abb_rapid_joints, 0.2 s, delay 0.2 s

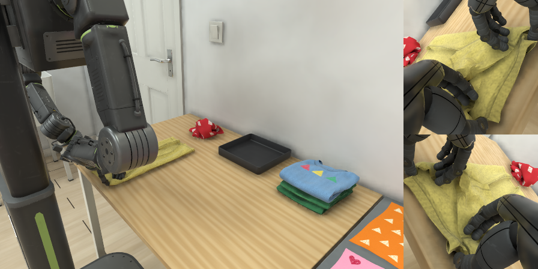R joints -5 30 -91 104 -50 -63 85, 124 -10 775, 8 4 -100, 90 43 9, 26, tips 13 22 104, 18 60 105, 3 61 105, -11 59 102, -23 60 92. L joints -9 45 -85 109 -55 -52 89, 127 98 775, 8 -4 -100, -89 46 -9, 26, tips 13 -22 104, 18 -60 105, 3 -62 105, -11 -59 103, -23 -60 92. Torso joints 871. Base. Camera -183 -818 1311, 60 68 -42, 75 -66 -1
T_ROB_R: MoveAbsJ [-5.2,30.4,-91.1,103.6,-50.1,-62.6,84.8], vmax, fine, tool0;
T_ROB_R: g_MoveTo 25.7;
T_ROB_R: Set_thumb [13.1,22.3,103.9];
T_ROB_R: Set_index [17.7,59.9,104.9];
T_ROB_R: Set_middle [3.3,61.4,105.1];
T_ROB_R: Set_ring [-10.9,59.1,102.4];
T_ROB_R: Set_little [-23.2,60.3,91.8];
T_ROB_L: MoveAbsJ [-9.4,45.4,-85.0,109.3,-54.7,-52.4,88.9], vmax, fine, tool0;
T_ROB_L: g_MoveTo 25.9;
T_ROB_L: Set_thumb [13.2,-22.3,103.7];
T_ROB_L: Set_index [17.9,-59.8,105.1];
T_ROB_L: Set_middle [3.1,-61.8,104.8];
T_ROB_L: Set_ring [-10.9,-59.2,102.5];
T_ROB_L: Set_little [-23.5,-60.4,91.8];
Set_torso [871.2];
Set_base [0.0,0.0,0.0];

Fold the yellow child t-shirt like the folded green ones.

T_ROB_R: MoveAbsJ [-4.9,30.0,-90.8,103.3,-49.5,-62.4,84.3], vmax, fine, tool0;
T_ROB_R: g_MoveTo 0.0;
T_ROB_R: Set_thumb [14.5,42.1,98.1];
T_ROB_R: Set_index [17.7,47.7,102.5];
T_ROB_R: Set_middle [3.3,52.5,103.3];
T_ROB_R: Set_ring [-10.9,52.9,102.4];
T_ROB_R: Set_little [-23.1,54.2,91.8];
T_ROB_L: MoveAbsJ [-9.0,45.0,-84.8,109.2,-54.0,-52.3,88.3], vmax, fine, tool0;
T_ROB_L: g_MoveTo 0.0;
T_ROB_L: Set_thumb [14.3,-42.2,97.8];
T_ROB_L: Set_index [17.1,-46.3,101.8];
T_ROB_L: Set_middle [3.1,-52.7,103.4];
T_ROB_L: Set_ring [-10.9,-52.5,102.5];
T_ROB_L: Set_little [-23.5,-54.4,91.8];
Set_base [-0.1,0.0,0.0];
